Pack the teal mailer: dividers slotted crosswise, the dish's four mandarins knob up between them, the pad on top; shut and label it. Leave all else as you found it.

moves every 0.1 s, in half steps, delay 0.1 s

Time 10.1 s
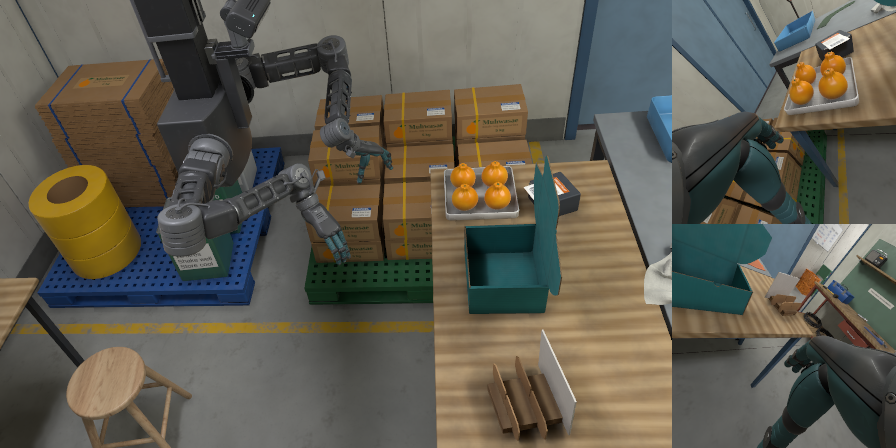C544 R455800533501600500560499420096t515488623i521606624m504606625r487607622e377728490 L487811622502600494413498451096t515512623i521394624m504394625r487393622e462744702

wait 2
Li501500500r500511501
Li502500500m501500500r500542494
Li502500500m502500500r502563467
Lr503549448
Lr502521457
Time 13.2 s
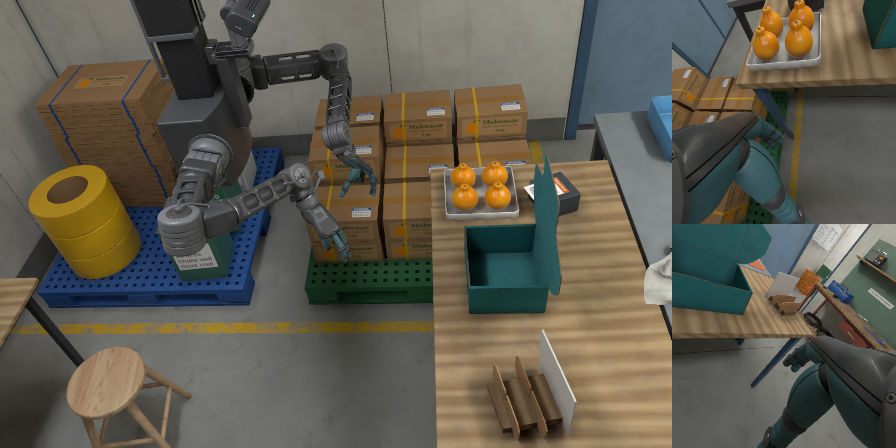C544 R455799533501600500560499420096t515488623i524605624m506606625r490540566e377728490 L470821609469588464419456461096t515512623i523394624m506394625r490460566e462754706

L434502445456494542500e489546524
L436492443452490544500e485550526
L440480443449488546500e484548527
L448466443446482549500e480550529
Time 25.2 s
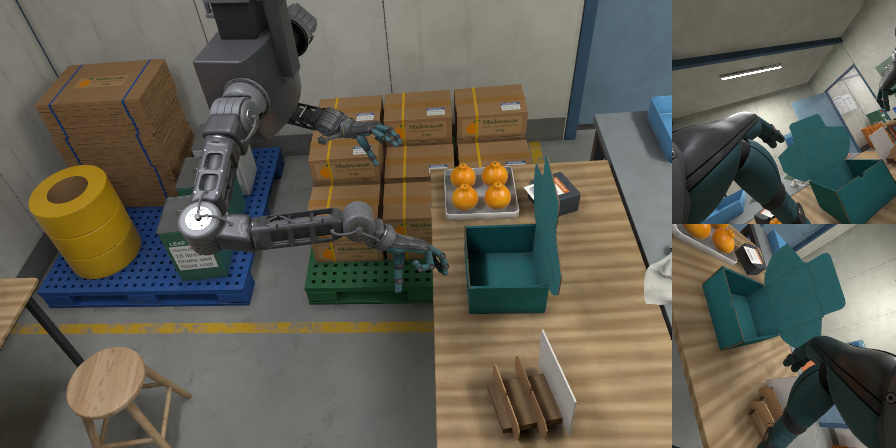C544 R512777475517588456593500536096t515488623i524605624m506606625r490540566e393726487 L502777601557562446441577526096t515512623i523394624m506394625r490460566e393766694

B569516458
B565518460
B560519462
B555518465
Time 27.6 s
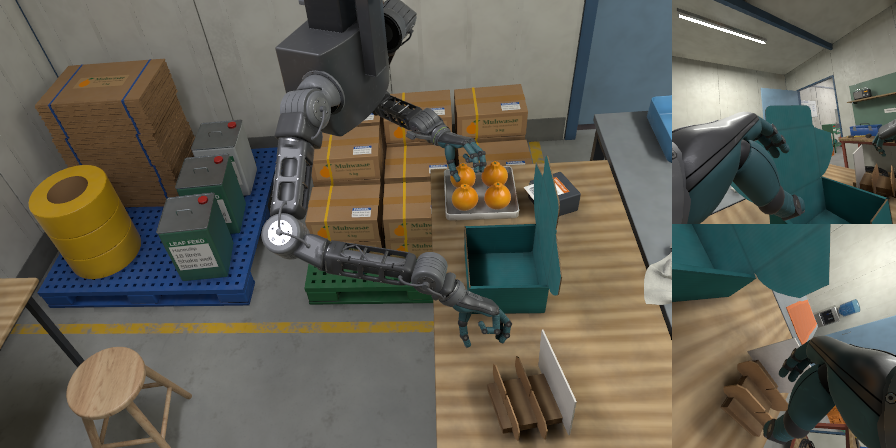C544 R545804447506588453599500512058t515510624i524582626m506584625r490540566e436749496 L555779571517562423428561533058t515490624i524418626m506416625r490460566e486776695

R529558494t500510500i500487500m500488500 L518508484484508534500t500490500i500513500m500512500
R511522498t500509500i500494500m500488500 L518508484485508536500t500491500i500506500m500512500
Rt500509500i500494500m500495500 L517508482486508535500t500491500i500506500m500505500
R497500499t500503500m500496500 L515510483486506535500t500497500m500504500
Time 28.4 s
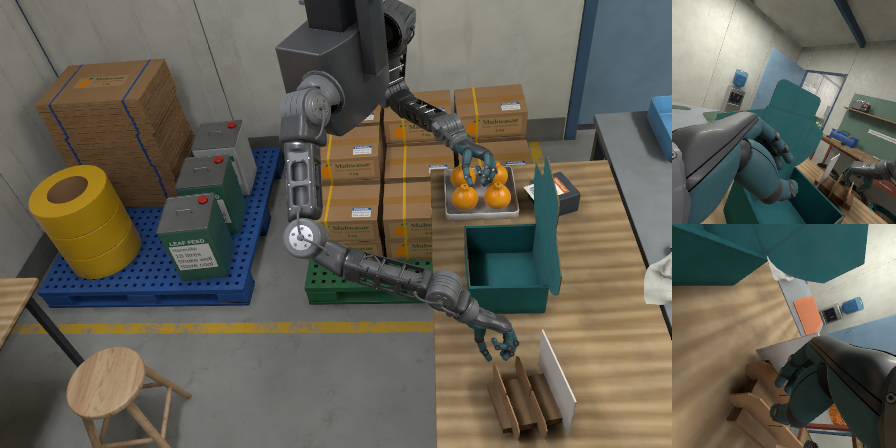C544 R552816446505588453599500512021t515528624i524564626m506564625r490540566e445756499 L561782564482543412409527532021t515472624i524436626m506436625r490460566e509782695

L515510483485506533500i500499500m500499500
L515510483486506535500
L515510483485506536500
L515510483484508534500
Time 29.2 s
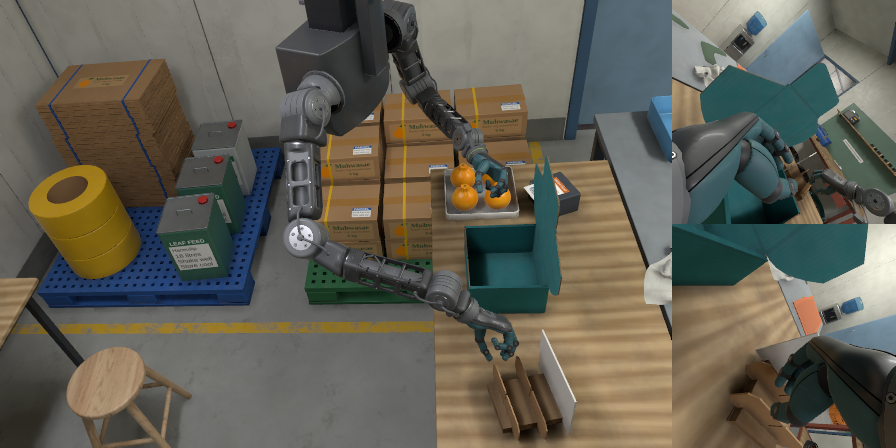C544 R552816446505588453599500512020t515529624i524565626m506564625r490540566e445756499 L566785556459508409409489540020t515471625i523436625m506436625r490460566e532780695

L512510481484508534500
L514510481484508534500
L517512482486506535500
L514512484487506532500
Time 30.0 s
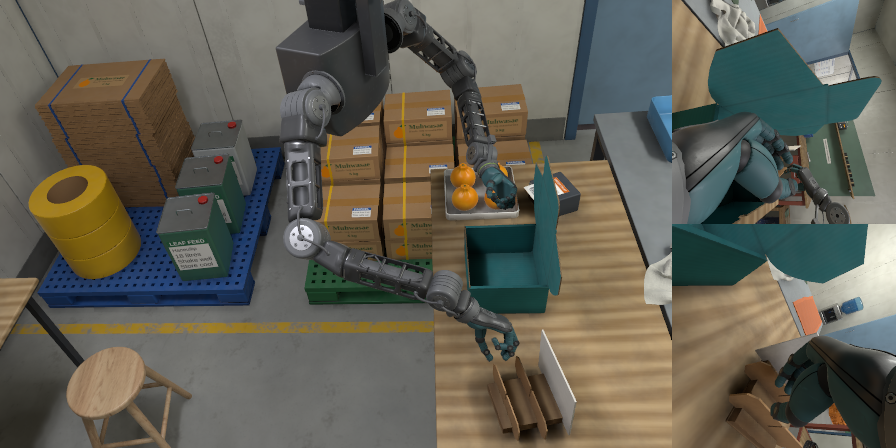C544 R552816446505588453599500512020t515529625i524565626m506564625r490540566e445756499 L571787550456476414422462551020t515471625i523436625m506436625r490460566e564767690

hold
hold
R501522487
R503542475501498497500
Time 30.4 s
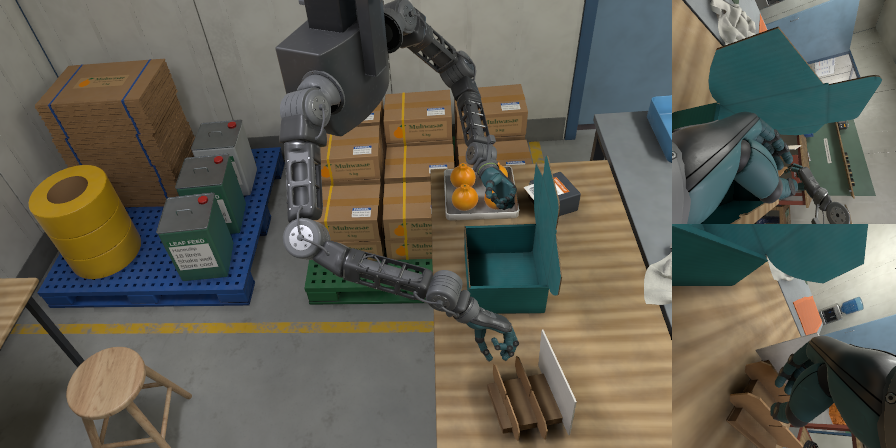C544 R552816446505588453599500512020t515529625i524565626m506564625r490540566e445756499 L571787550456476414422462551020t515471625i523436625m506436625r490460566e564767690

R503552472
R503546475
R504546476
R506540480
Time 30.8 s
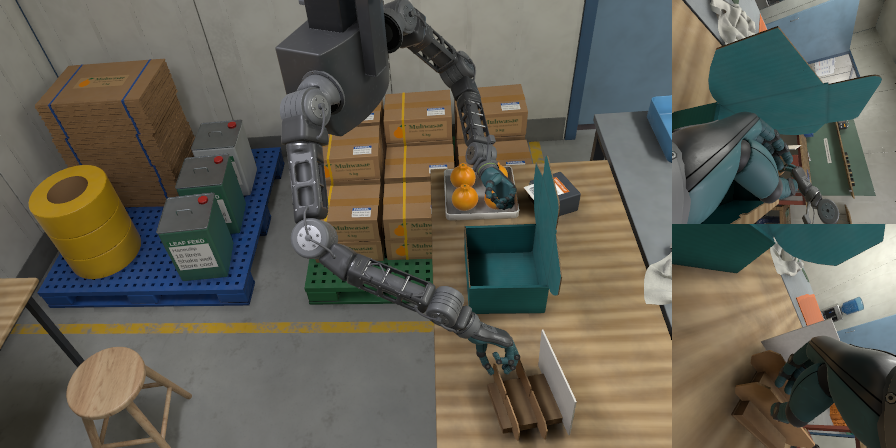C544 R552825440507588454599499512020t515529625i524565626m506564625r490540566e450757500 L571787550456476414422462551020t515471625i523436625m506436625r490460566e564767690

R502526489
R500510496
hold
hold
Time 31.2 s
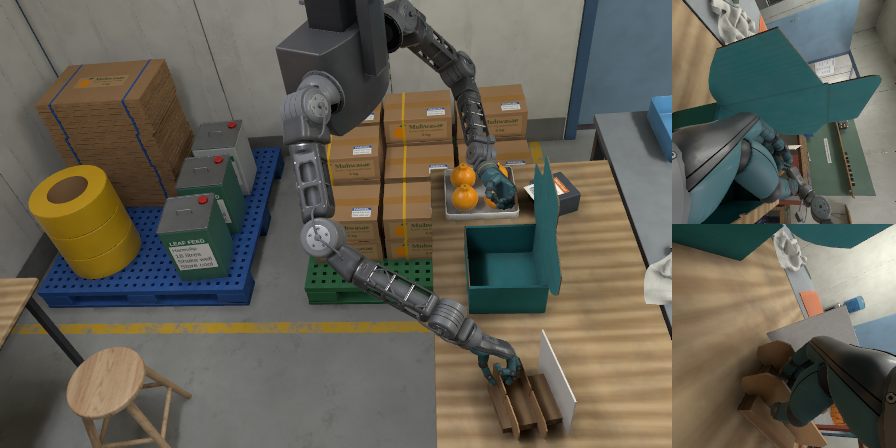C544 R553831437507588453599499512020t515529625i524565626m506564625r490540566e455758501 L571787550455476414422462551020t515471625i523436625m506436625r490460566e564767690

Rt500505500i500494500m500495500
hold
Rt500505500i500494500m500494500
Rt500505500i500494500m500494500
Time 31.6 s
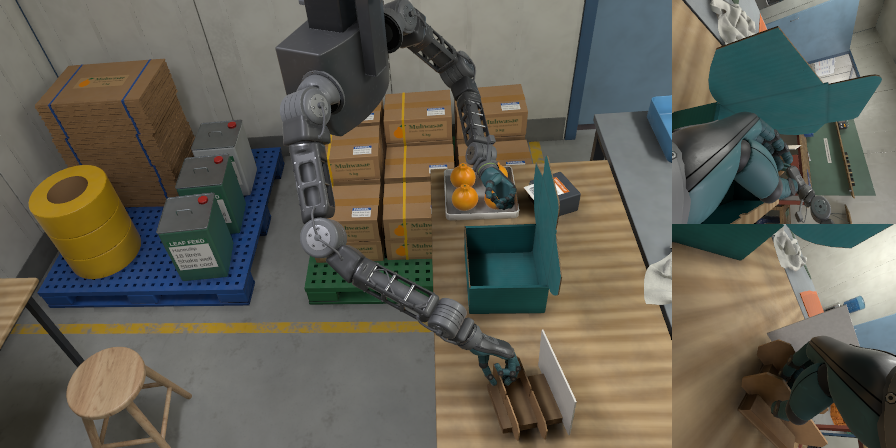C544 R553831437507588453599499512013t515533625i524560626m506560626r490540566e455758501 L571787550455476414422462551020t515471625i523436625m506436625r490460566e564767690

Rt500505500i500494500m500494500
Rt500505500i500493500m500494500
Rt500505500m500495500
Rt500503499i499497499m500498499
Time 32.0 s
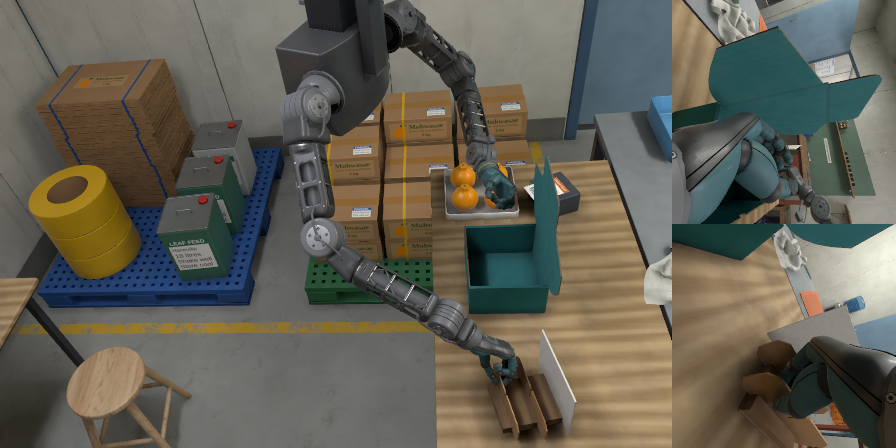C544 R553831438507588453599499512001t515538625i524554626m506554626r490540566e455758501 L571787550455476414422462551020t515471625i523436625m506436625r490460566e564767690

Rt501508497i499497498m500498498r500500498
Rt501509496i499497498m500498497r500500497
Ri500499499r500500497
R500494500t501508497i499499499m500498499r500500497 L497498495
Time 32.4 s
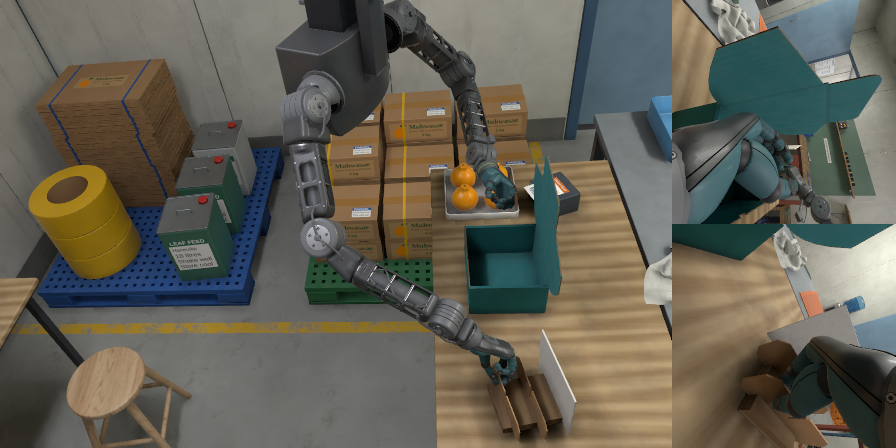C544 R553831438507588453599499512000t515537625i524551626m506552625r490540564e455758501 L571787550455476414422462551020t515471625i523436625m506436625r490460566e564767690

R500468500i499499499r500500497 L483490466500502500500
R500438500 L470482438
R509418506i500499499r500500497 L475484445
R521414522
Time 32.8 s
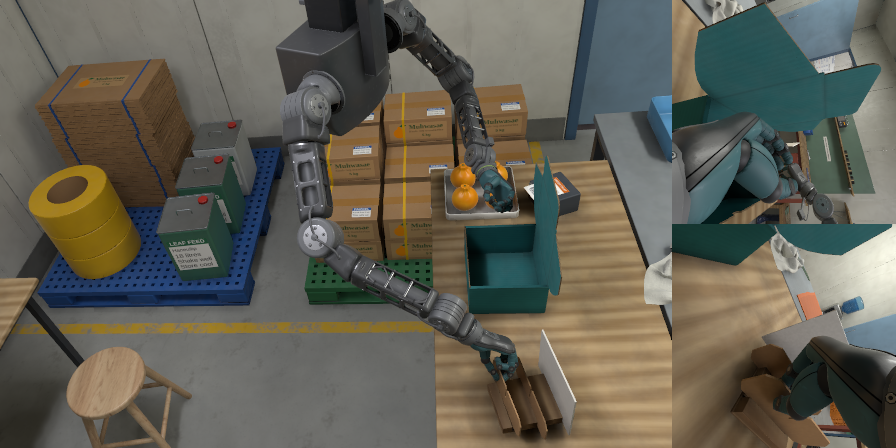C544 R553825438507588453599499512000t515537624i523550626m506553625r490540561e452757500 L568785544455476414423462551020t515471625i523436625m506436625r490460566e561771685

R529418543504502500500 L501502502
R527422547509504499500i500501499r500501499
R516434537518508498500 L499498498
R508448531528510496500
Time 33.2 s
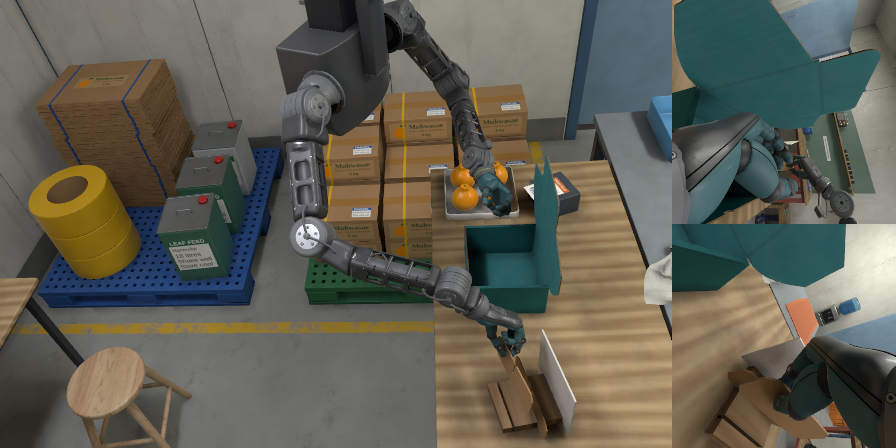C544 R558808445506589456599498511000t515537624i523550626m507553625r490541558e449754498 L566785541455476414423462551020t515471625i523436625m506436625r490460566e558774683

R502458529536512496500
R497460528536512496500 L500500500500502500500
R496458531536512496500
R495458534536514496500
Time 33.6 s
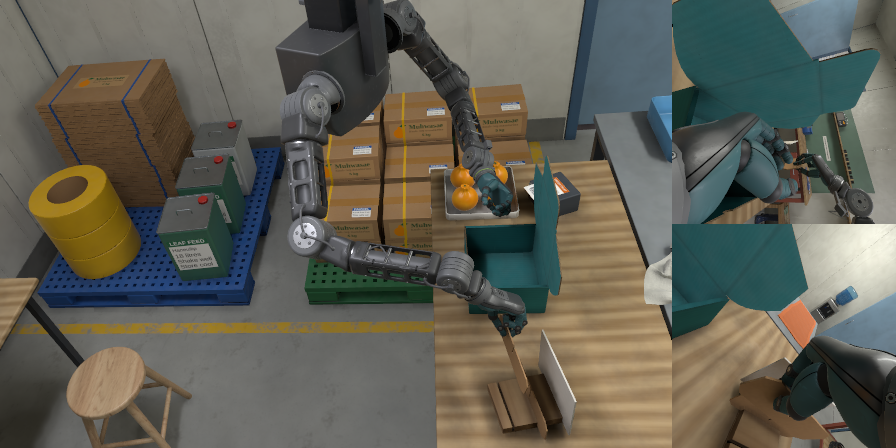C544 R558799452506597476600494502000t515537624i523550626m507553625r490541558e449752496 L566784541454476414423462552020t515471625i523436625m506436625r490460566e558773683

R495456536536514496500
R494458539536514496500
R496464535536512496500
R497472528536512496500
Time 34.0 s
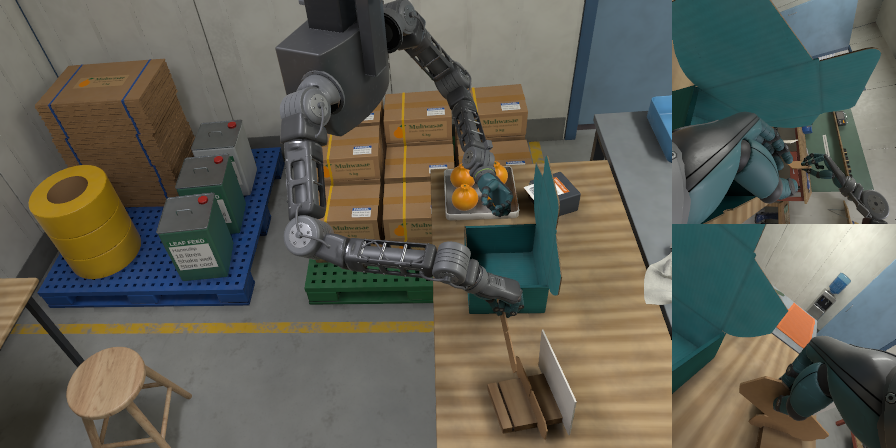C544 R557790460508600500599492491000t515537624i523550626m507553625r490541558e447751496 L566784541454476415423462552020t515471625i523436625m506436625r490460566e559773683

R496476524536512496500
R496478524536514496500
R494478525535514495500
R495478527535512495500
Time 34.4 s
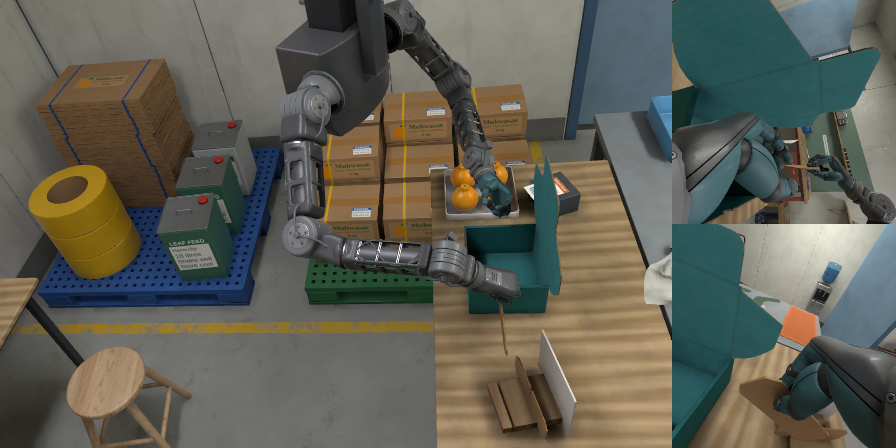C544 R557784466512596524598493479000t515537624i523550626m507553625r490541558e447751496 L566784541454476415423462552020t515471625i523436625m506436625r490460566e559773683

R494478528536512496500
R495478529536514496500
R495478529536514496500
R495480529536512496500
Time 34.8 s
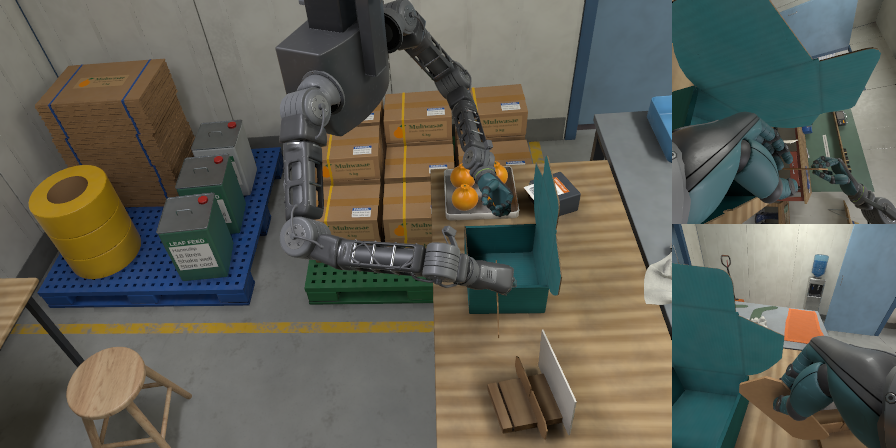C544 R556779473518587545595496469000t515537624i523550626m507553625r490541558e445753497 L566784541454476415423462552020t515471625i523436625m506436625r490460566e559773683

R495480529536512496500
R494480528534514498500t503509498r500501499
R494484528534514498500
R494484528535512495500
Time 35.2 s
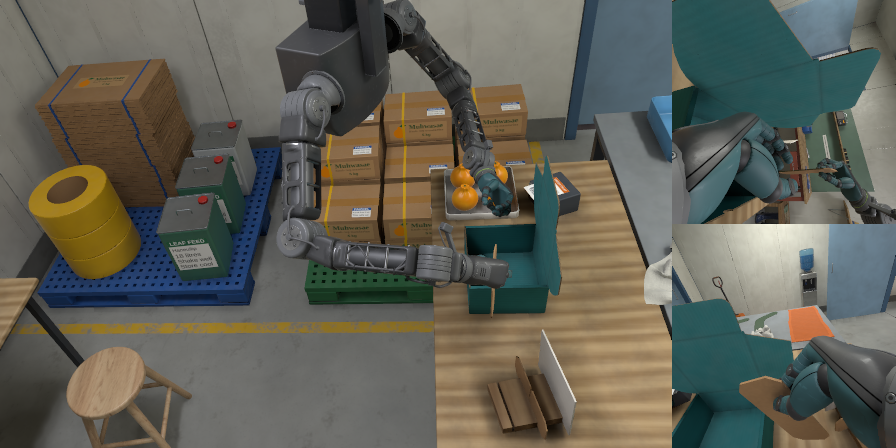C544 R555775480525573563592503460000t515537624i523550626m507553625r490542558e442755499 L566784541454476415423462552020t515471625i523436625m506436625r490460566e559773683

R494486528535512495500
R494486528536514496500
R495486529536514496500
R494486532536512496500
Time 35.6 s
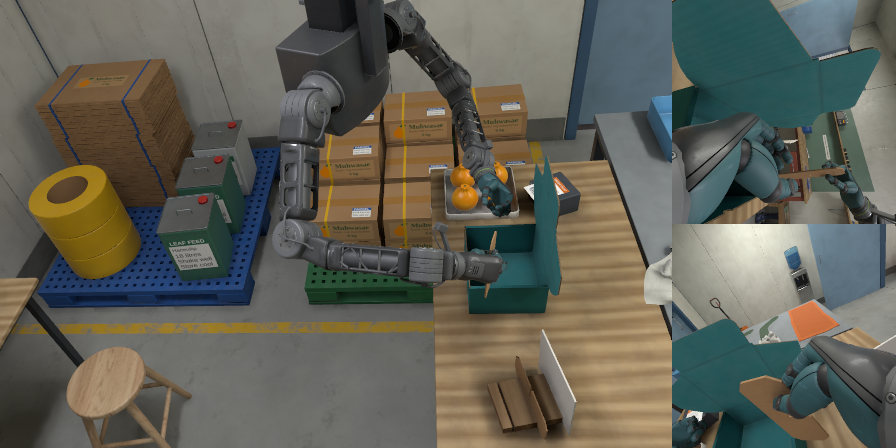C544 R555771486534555576588511453000t515538625i523551626m507553625r490542557e438759503 L566784541454476415423462552020t515471625i523436625m506436625r490460566e559773683

R494484539536512496500
R493482542536512496500
R492486540535514495500
R494490539535514495500
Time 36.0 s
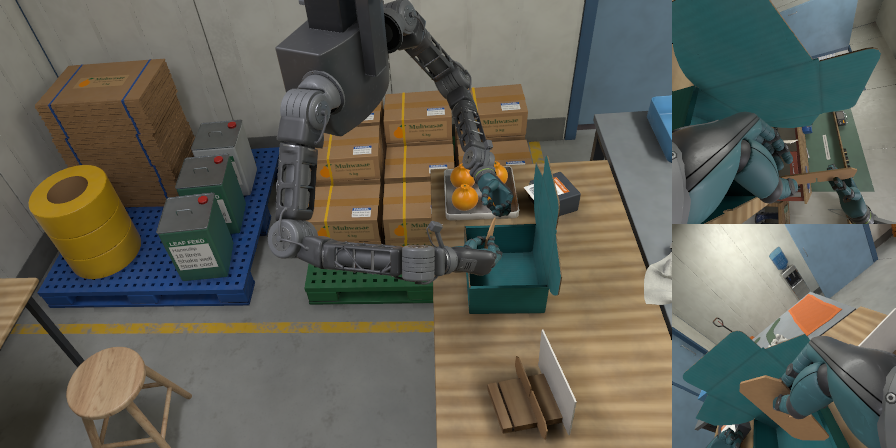C544 R554767494543534584584521449000t515538625i523551626m507553625r490542557e434763508 L566784541454476415423462552020t515471625i523436625m506436625r490460566e559773683

R493494538536514496500
R495496536536512496500
R494496535536512496500
R495496534533512496500
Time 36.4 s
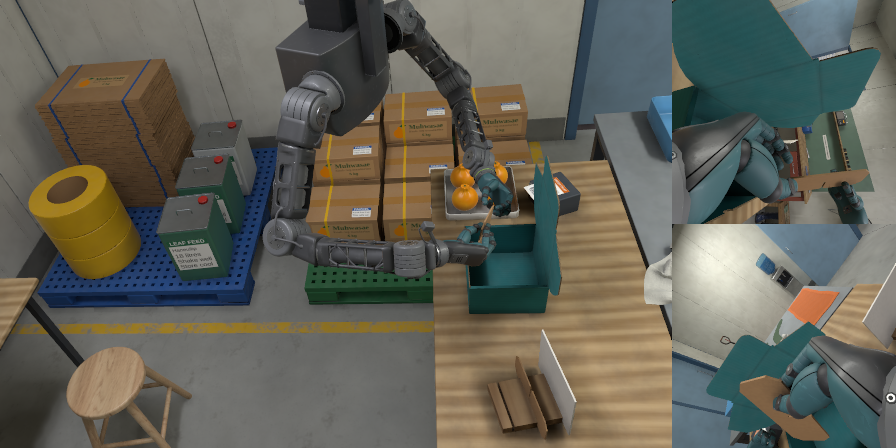C544 R553764502552511585579531448000t515538625i523551626m507553625r490542557e429768516 L566784541454476415423462552020t515471625i523436625m506436625r490460566e559773683

R497496521521508496500
R498500508
hold
R500500500
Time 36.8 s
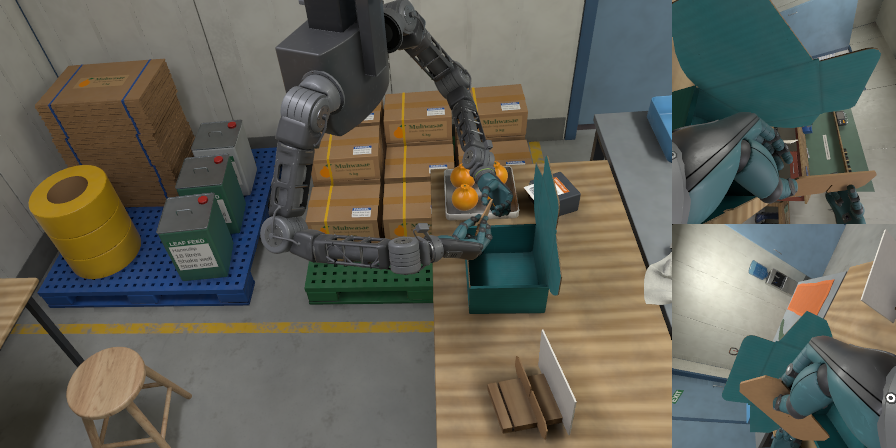C544 R552763506557496582577537448000t515538625i523551626m507553625r490542557e426771522 L566785541454476415423462552020t515471625i523436625m506436625r490460566e559773683

L498500497499498498500
L492496479494496490500
L482494460488494484500
L478490450490494488500
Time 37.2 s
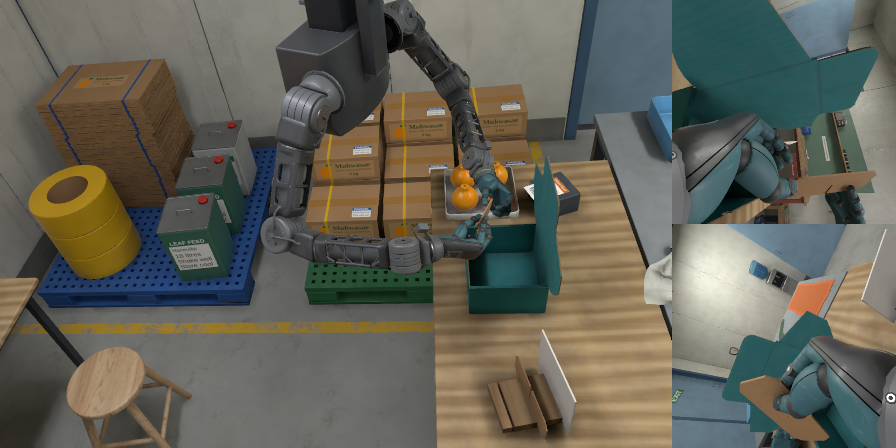C544 R552763506557496582577537449000t515538625i523551626m507553625r490542557e426771522 L566784540454476414422465551020t515471625i523436625m506436625r490460566e558774681

L477490453
L479488459499500498500
L481488462
L490492476
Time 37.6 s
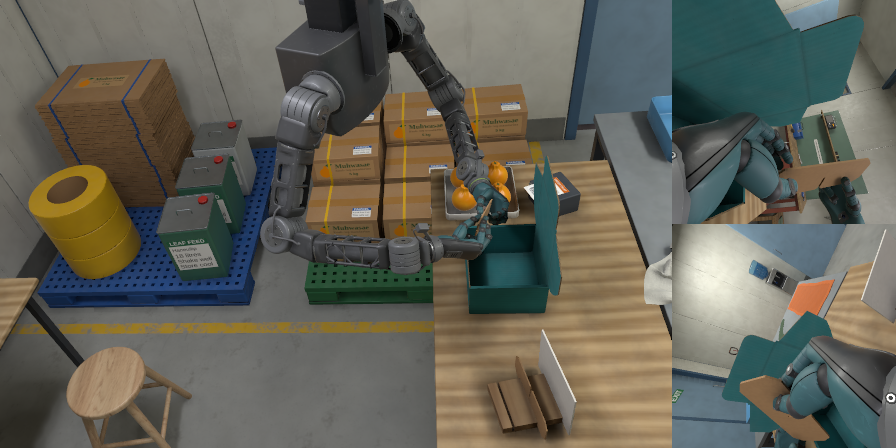C544 R552763506557497582577537449000t515538625i523551626m507553625r490542557e426771522 L561782530455474415419472551020t515471625i523436625m506436625r490460566e552778672

hold
hold
hold
Lt500494500i500504500m500504500
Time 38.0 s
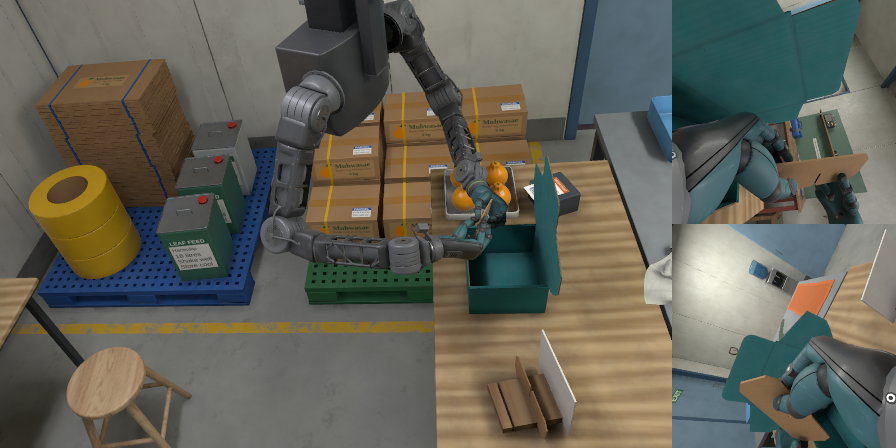C544 R552763506557496582577537449000t515538625i523551626m507553625r490542557e426771522 L559781527455474415419472551020t515471625i523436625m506436625r490460566e550779669

hold
L500500500t500494500i500504500m500505500
Lt500495500i500504500m500505500
Lt500495500i500504500m500505500
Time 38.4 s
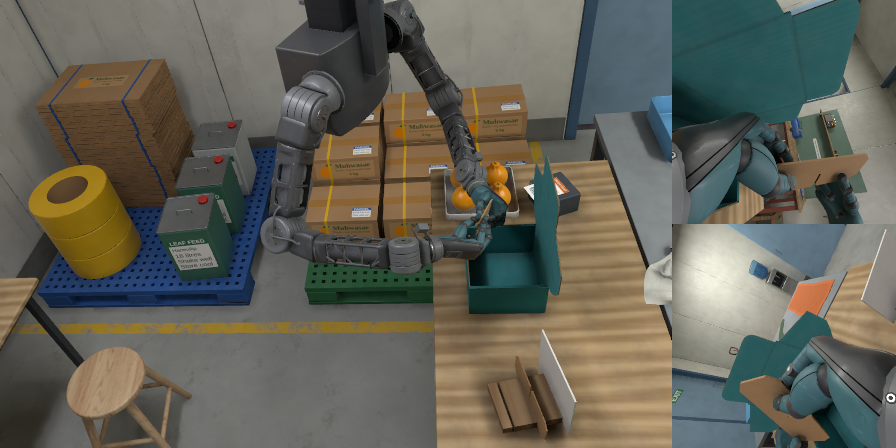C544 R552763506557497582577537449000t515538625i523551626m507553625r490542557e426771522 L559781527455474415419472551010t515465625i523440625m506440625r490460566e550779669

Lt500495500i500504500m500505500
Lt500495500i500504500m500505500
Lt500499500i500504500m500501500
Li500505500m500499499
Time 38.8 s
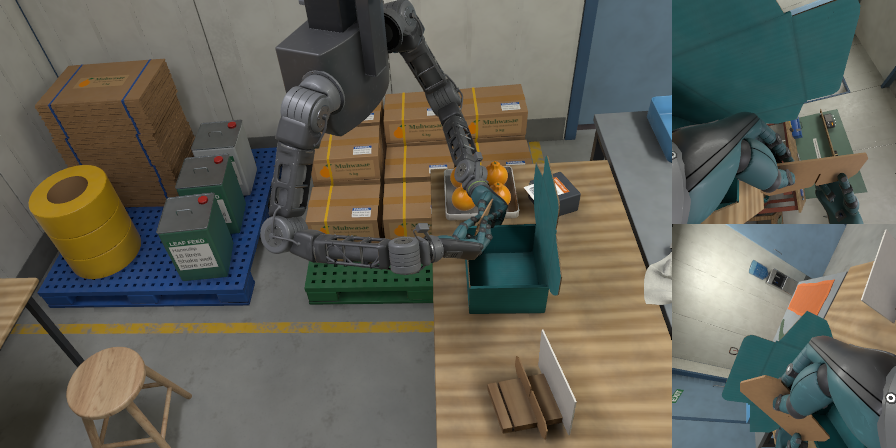C544 R552763506557497582577537449000t515538625i523551626m507553625r490542557e426771522 L559781527455474415419472551001t515461625i524444625m506445626r490460566e550779669

Lt500494498i500501500m500503499
Lt501489496i499502498m500505498r500499498
Lr500500497
Lr500500497
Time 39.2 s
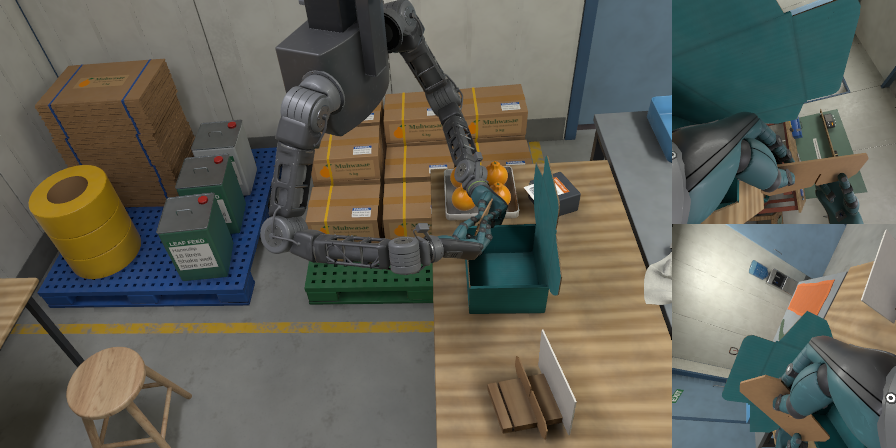C544 R552763506557497582577537449000t515538625i523551626m507553625r490542557e426771522 L559781527455474415419472551000t515460625i524446626m506446625r490460565e550779669

Li499504499r500500497
Lr500500497
hold
Lt500491498r500499497
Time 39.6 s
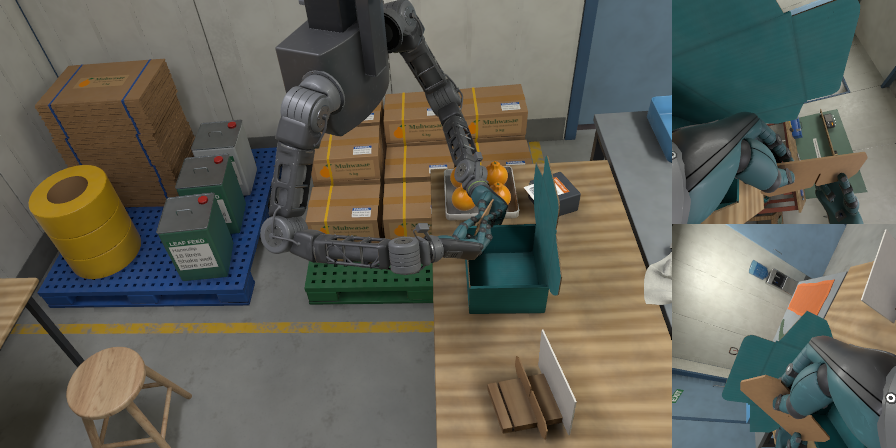C544 R552763506557497582577537449000t515538625i523551626m507553625r490542557e426771522 L559781527455474415419473551000t515460624i524445625m507446625r490460561e550779669

Rt501507498
Rt500502499m500499500
Rt500499500i500501500m500501500 Lt501491497m499505498r500499499
Rt500497500i500504501m500504500
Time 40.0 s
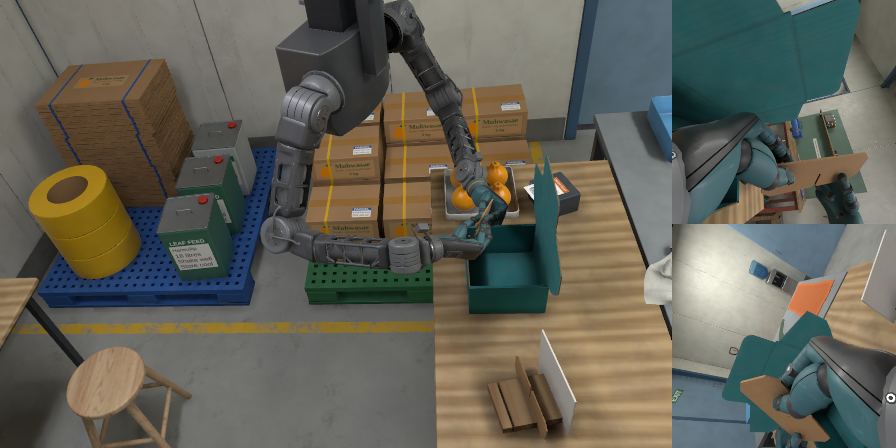C544 R552763506557497582577537449000t515537625i523551626m507553625r490542557e426771522 L559781527455474415419472551000t515460625i523445625m507446625r490459558e550779669

Rt501496500i500508502m500506500
Rt501491499i501514500m500509500r500499504
Rt500494499i500513500r500498506
Rt500498500i501507498r500498506
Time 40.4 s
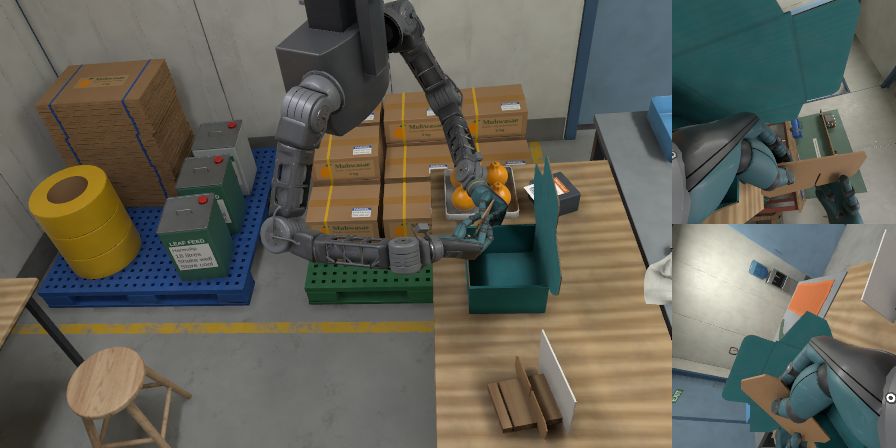C544 R552763506557497582577537449012t515532625i523557627m507559625r490542558e426771522 L559781527455474415419472551000t515460625i523445625m506446625r490458557e550779669

Rr500499505
Rt500502500
hold
Rr500500501
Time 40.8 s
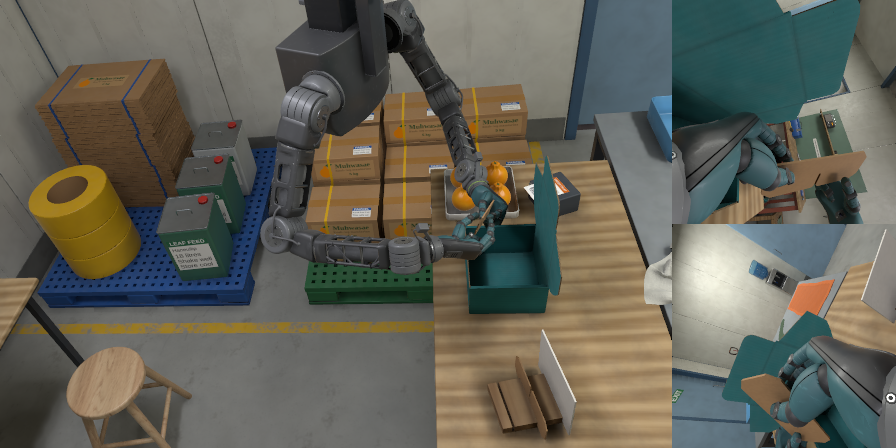C544 R552763506557497582577537449019t515530624i524564625m507563625r490540565e426771522 L559781527455474415419472551000t515460625i523445625m506446625r490458557e550779669

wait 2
R485502476 L504490500510502489500
R468504454498500501500 L512482500519506478500
R461508437494498502500 L512476500525508472500
R467514436487494501500 L514476500527506471500
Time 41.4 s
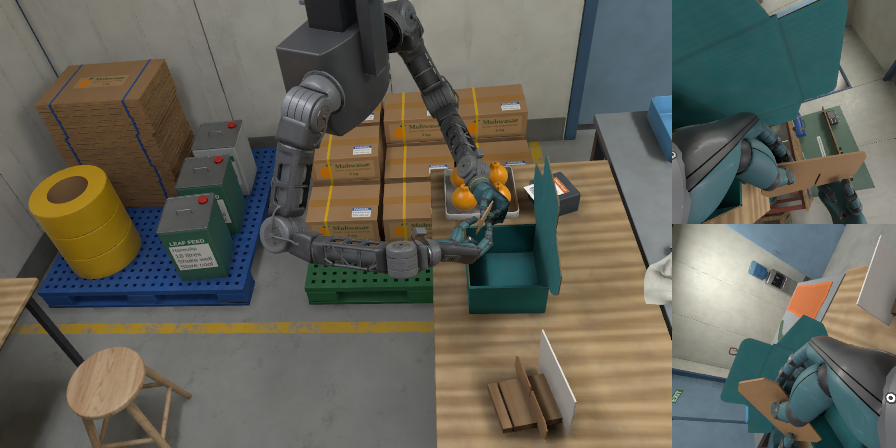C544 R549763502557497582577537448018t515530624i524564625m507563625r490540566e426770521 L560780527452483414418475551000t515460625i523445625m506446625r490458557e545781669

R480518449478490502500 L517476501527506471500
R491520463469488503500 L517478501525506472500e513496487
R499522472464488504500 L514476500525508472500e540486492
R502524473463486505500 L513478501525508472500e553480495
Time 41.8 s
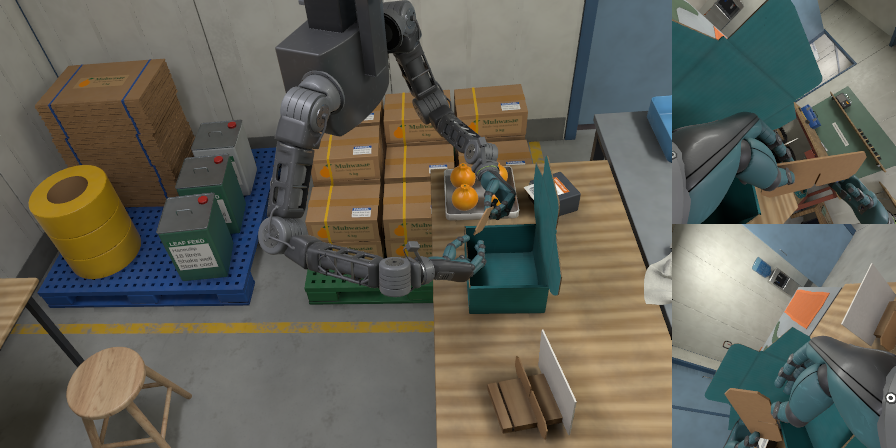C544 R544767491552510585580531448018t515530624i524564625m507563625r490540566e427767516 L563776527447509416416483551000t515460625i523445625m506446625r490458557e540783666

R502530470464486506500 L512476500525508472500e555478489
R506530468464486504500 L513480499527508471500
R509532469464486504500 L513478499527508471500
R510530470464486504500 L512478500526508474500
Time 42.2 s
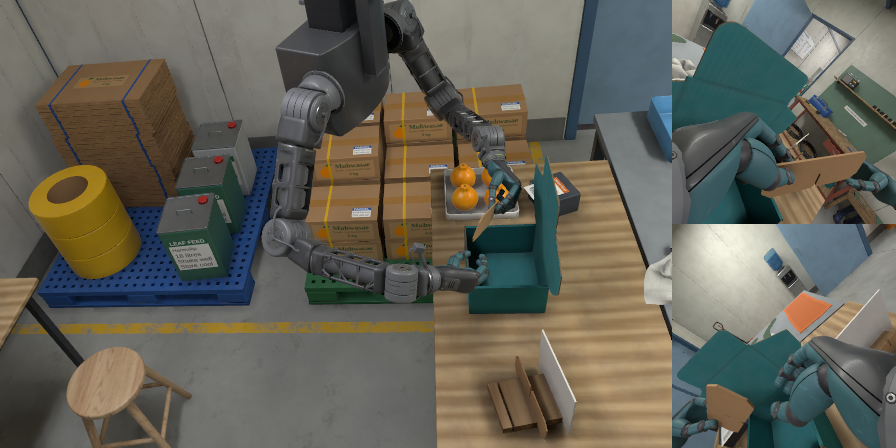C544 R544774485542533584584521450018t515530624i524564625m507563625r490540566e430764510 L566773528447535423416490553000t515460625i523445625m506446625r490458557e550779664

R511528472463486505500 L511478498526508474500
R509524477463486505500 L511478498527508471500
R511520479464486504500 L511478498527506471500
R512520478464486504500 L509480499523506473500
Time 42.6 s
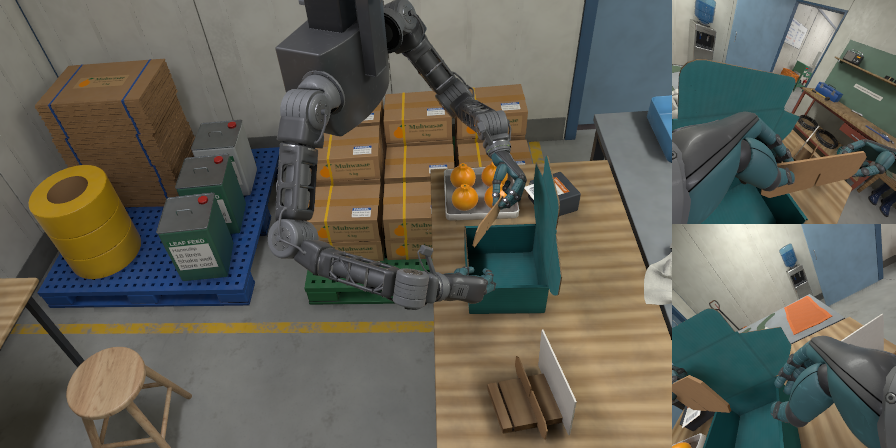C544 R546781479533555576588511454018t515530624i524564625m507563625r490540566e435761506 L568769528452558434418496556000t515460625i523445625m506446625r490458557e559773659

R512524478464488504500 L507486500515504483500
R513524480464488504500
R512526478464486504500
R514526477464486506500
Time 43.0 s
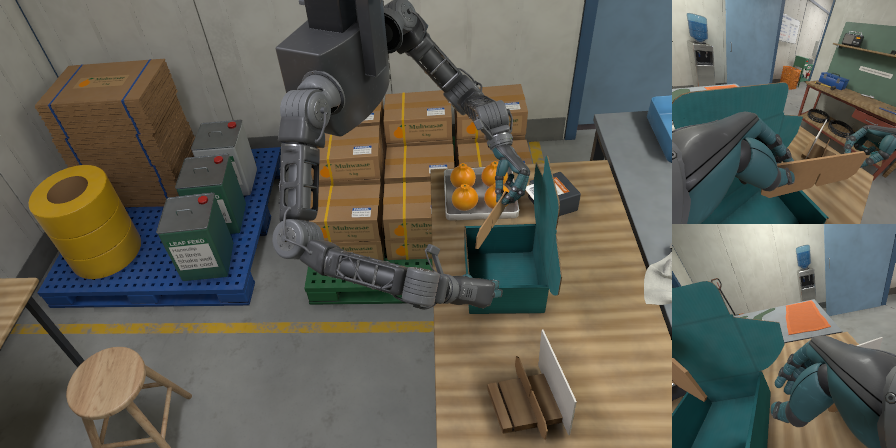C544 R548786474524574563592502461018t515530624i524564625m507563625r490540566e439759503 L570767528459571443419500558000t515460625i523445625m506446625r490458557e564769655

R516526476463486505500
R517528478464486504500
R515528479464486504500
R515526479464488504500
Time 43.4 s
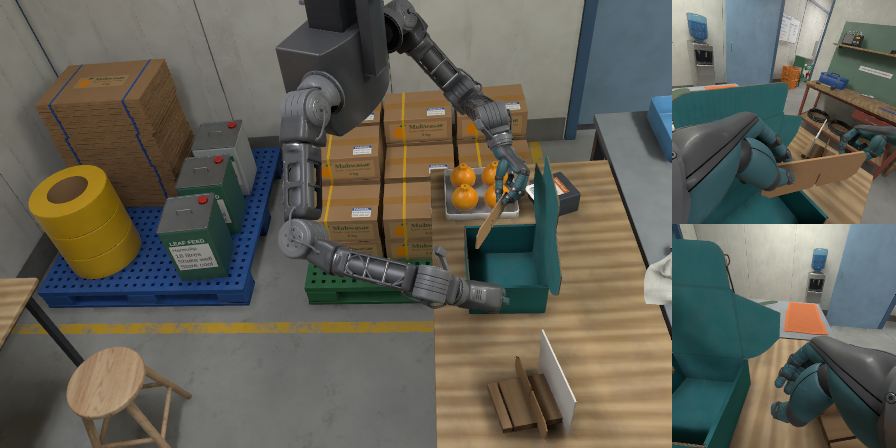C544 R550792469516588544596497471018t515530624i524564625m507563625r490540566e443757500 L570767528459571443419500558000t515460625i523445625m506446625r490458557e564769655

R515524479464488504500
R514524481464486504500
R517524482463486505500 Lt500492497
R517526482463486505500
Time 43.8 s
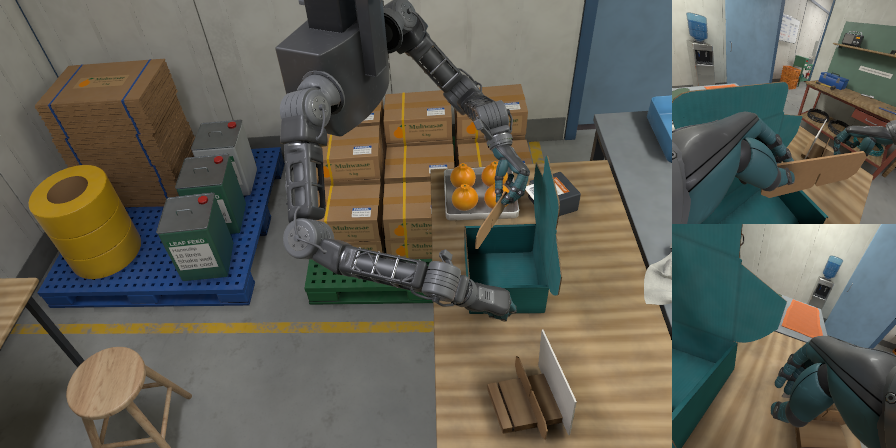C544 R553797464510597522598494482018t515530624i524564625m507563625r490540566e446756500 L570767528459571443419500558000t515460625i523445625m506446625r490458557e564769655

R523532476464486504500
R527538471464486504500
R528540470464486504500
R530536472464486504500
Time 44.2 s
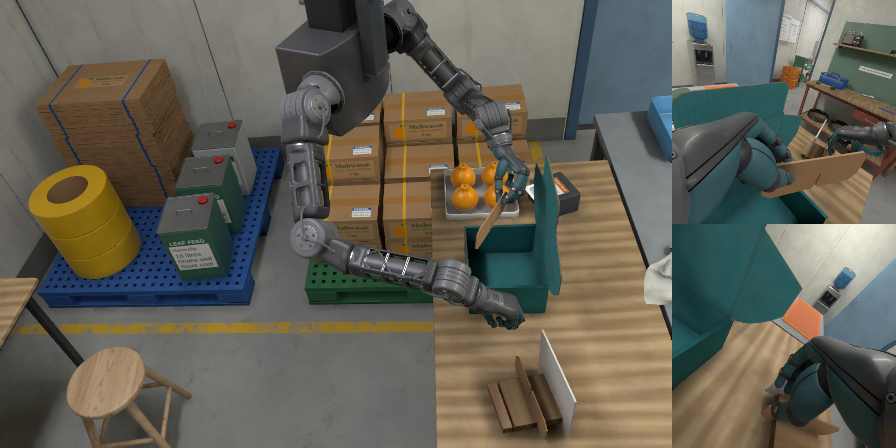C544 R557803459506600500599494492018t515530624i524564625m507563625r490540566e451756500 L570767528459571443419500558000t515460625i523445625m506446625r490458557e564769655

R529534475464486504500
R529532475464486504500
R530532476464486504500
R528532477466488502500
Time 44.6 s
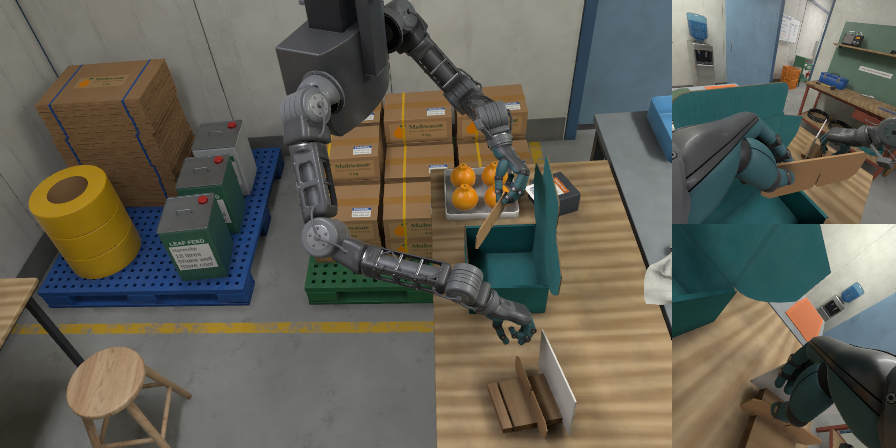C544 R563811451504596473600497505018t515530624i524564625m507563625r490540566e457757501 L570767528459571443419500558000t515460625i523445625m506446625r490458557e564769655

R518520487478492502500
hold
hold
R500500500
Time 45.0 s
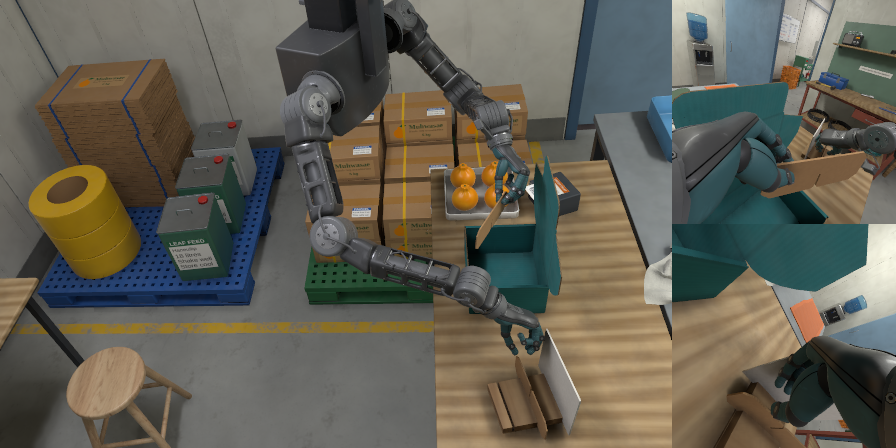C544 R567815447505591458599500511018t515530624i524564625m507563625r490540566e461758502 L570767528459571443419500558000t515460625i523445625m506446625r490458557e564769655

L500500500
R501504497
R499524487499500498500
R499544477500498496500
